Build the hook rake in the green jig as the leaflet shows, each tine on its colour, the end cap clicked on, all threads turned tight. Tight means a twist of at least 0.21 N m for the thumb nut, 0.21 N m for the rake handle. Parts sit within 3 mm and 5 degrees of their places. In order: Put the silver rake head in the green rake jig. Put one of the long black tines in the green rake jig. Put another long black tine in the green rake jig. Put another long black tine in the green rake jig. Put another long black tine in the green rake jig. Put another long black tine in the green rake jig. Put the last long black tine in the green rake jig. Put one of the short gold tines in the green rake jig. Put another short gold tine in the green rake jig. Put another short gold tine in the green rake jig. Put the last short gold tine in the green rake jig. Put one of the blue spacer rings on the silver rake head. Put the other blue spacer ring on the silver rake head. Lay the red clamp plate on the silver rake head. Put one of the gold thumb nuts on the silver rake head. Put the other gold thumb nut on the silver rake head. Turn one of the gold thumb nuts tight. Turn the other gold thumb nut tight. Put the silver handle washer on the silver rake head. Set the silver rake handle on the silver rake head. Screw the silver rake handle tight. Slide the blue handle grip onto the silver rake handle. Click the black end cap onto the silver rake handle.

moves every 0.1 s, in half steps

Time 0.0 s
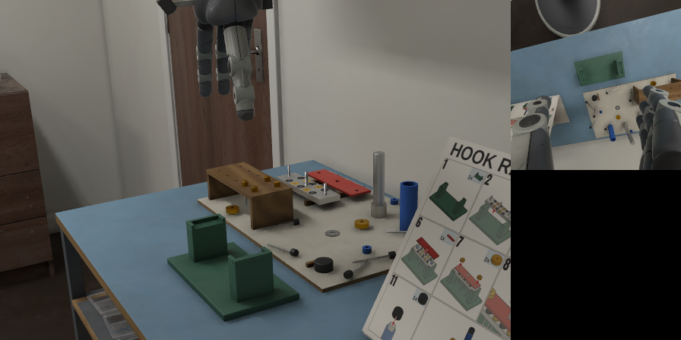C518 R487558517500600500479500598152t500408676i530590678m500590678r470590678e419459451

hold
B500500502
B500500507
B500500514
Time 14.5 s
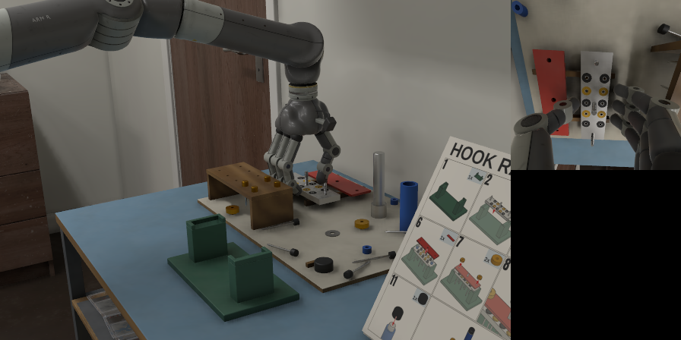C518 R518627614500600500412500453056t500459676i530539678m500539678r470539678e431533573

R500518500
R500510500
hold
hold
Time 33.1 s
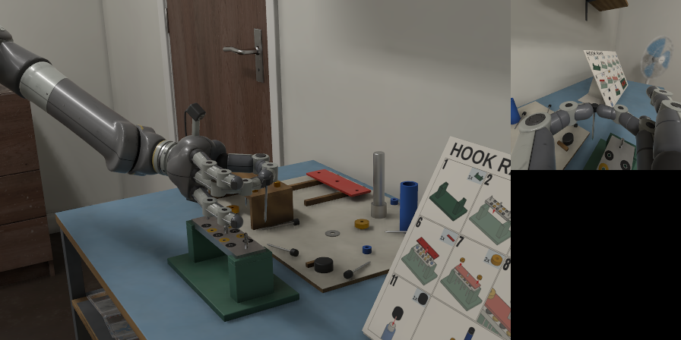C518 R497594516584507447446500416005t500483658i530595676m500511660r470595676e362547599

hold
hold
R484504494497500497500
R470508489495500496500
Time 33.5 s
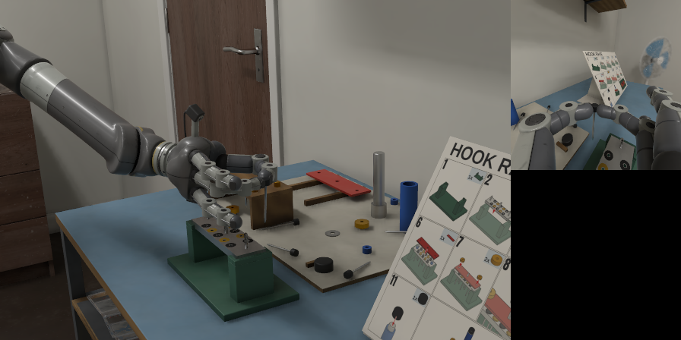C518 R496594515584506446446500416005t500483658i530595676m500511660r470595676e361547599

R467510483495500496500
R471512484495500496500
R478514489495500496500
R485518493498500496500
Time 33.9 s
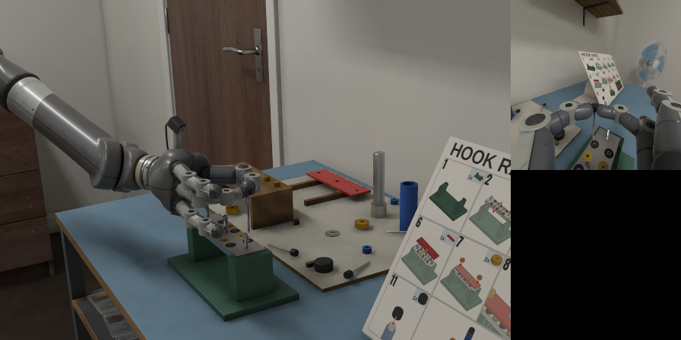C518 R490596513584502446446499416005t500483658i530595676m500511660r470595676e356553598

R495516493
R502512494
R505510497
R504508498
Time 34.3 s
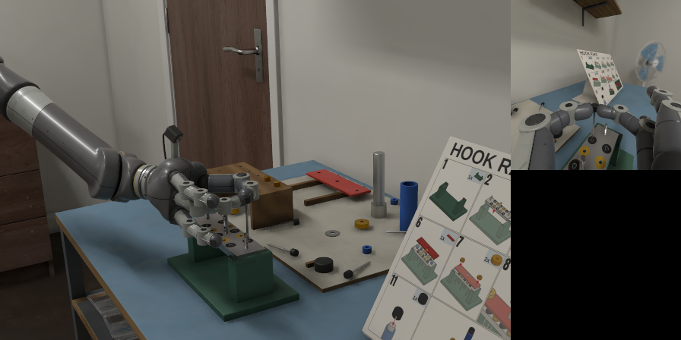C518 R489599511584501446446499416005t500483658i530595676m500511660r470595676e356557598

R503506500
R501506498
hold
hold
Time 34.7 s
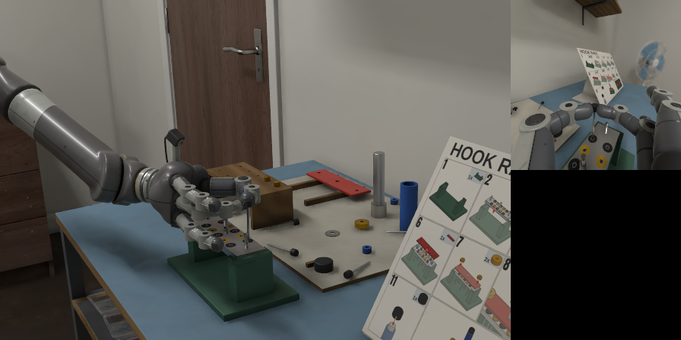C518 R489601511584501446446499416005t500483658i530595676m500511660r470595676e357558598

hold
R499508502504500508500
R499518502507500514500
R499518502510500516500
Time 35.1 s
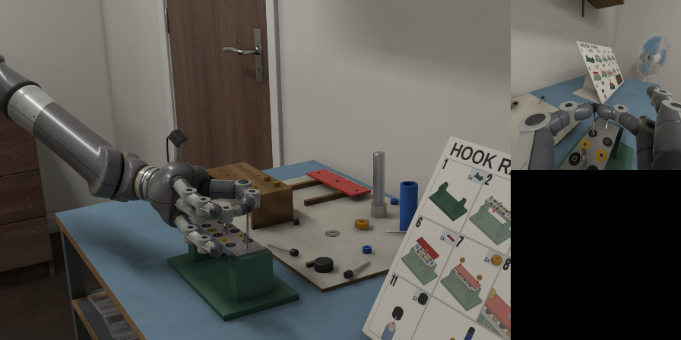C518 R489604511584508446446499416005t500483658i530595676m500511660r470595676e357556598

R499516502513500519500
R499516502513500519500
R498514499512500520500
R498514499512500520500
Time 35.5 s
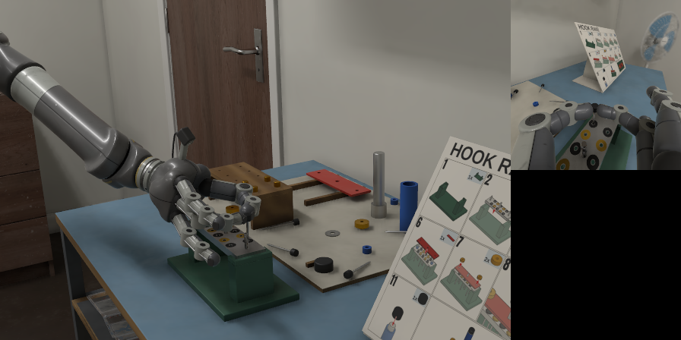C518 R489607511582525448446499416005t500483658i530595676m500511660r470595676e360547599

R500516500512500517500
R502520501508500512500
R500524503505500509500
hold
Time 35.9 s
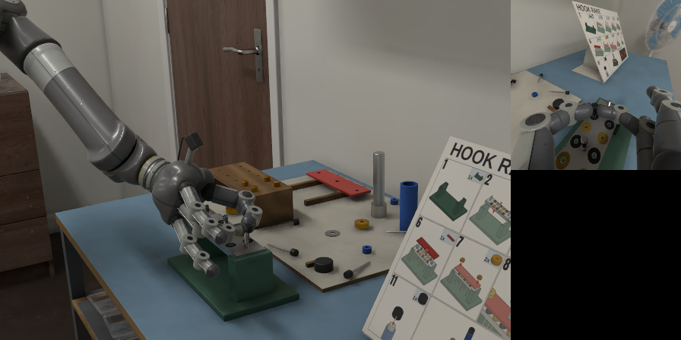C518 R489612512579535449446499416005t500483658i530595676m500512660r470595676e371533598

R500504500t500505497m500494498
hold
R500500500
Rt500504498m500495498
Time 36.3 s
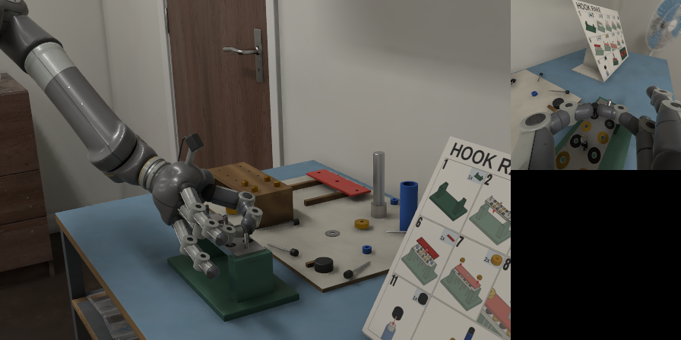C518 R489612512579535449446499416005t500483658i530595676m500512661r470595676e371532598

Rt500501499m500498499
Rt500499500m500501500
Rt500497500m500502500
Rt500496500m500504500
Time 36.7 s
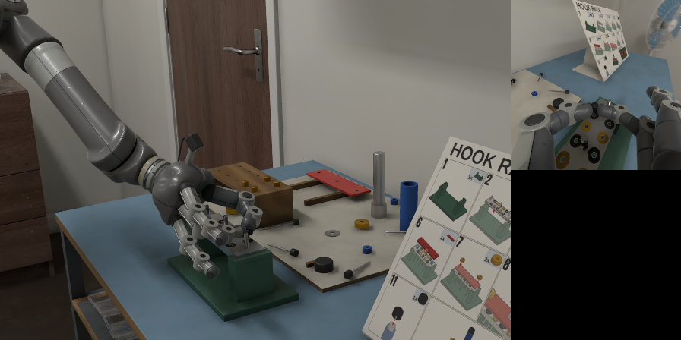C518 R489612512579535449446499416007t500482658i530595676m500513661r470595676e372532598

Rt500495500m500505500
Rt500496500i500514493m500507499r500515492
Ri500520489r500520489
Ri500522486r500520488
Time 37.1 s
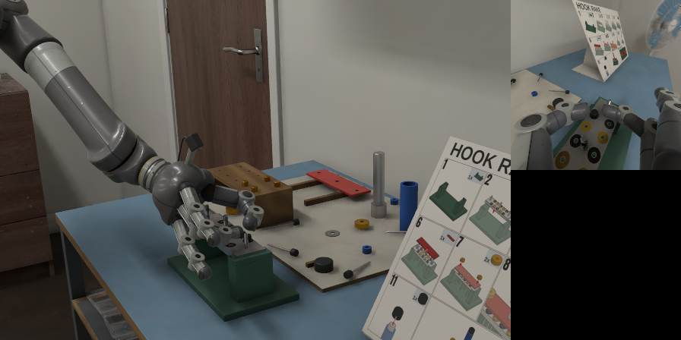C518 R489612512579535449446499416018t500478658i530610669m500519660r470610669e372532598

Ri500516489r500516489
R500496500i500511491r500511491
R500478500i500507494r500508493
R501458498503502500500
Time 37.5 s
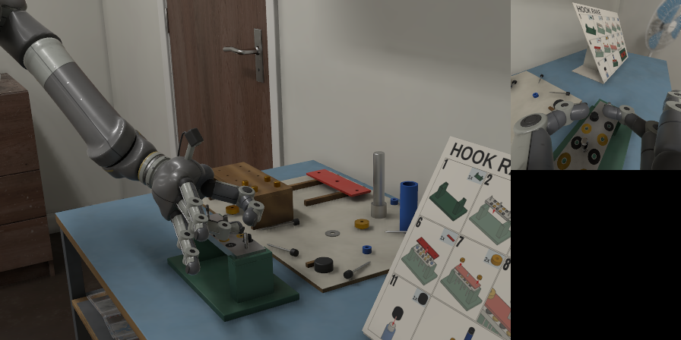C518 R489609512579535449446499416020t500477658i530620661m500520660r470620661e371530598

R508458499513506503500i500503497r500505496e525416482
R519470502525508507500i500503497e554382466
R527476502534512509500e569368448
R530476501537514512500i500503497r500501498e569368432
